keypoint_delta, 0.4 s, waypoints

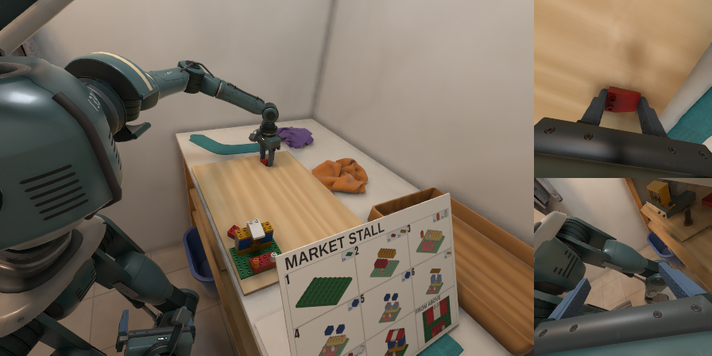R -199 580 282, -42 42 80, 89 35 28, 110. L 40 536 905, 2 100 0, -55 1 83, 47. Base. Camera 1361, 5 57 82, 100 -8 0

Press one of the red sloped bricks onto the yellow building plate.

L500499500506500491495500508 B500500500
